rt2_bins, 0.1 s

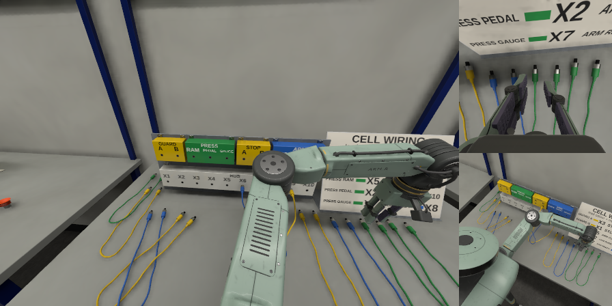R 645 -417 71, 20 -2 -98, -7 -100 0, 30. Base. Camera 247 11 480, 88 10 -46, 12 -99 0

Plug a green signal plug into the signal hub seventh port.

0 128 128 126 128 128 128 191 128 128 128
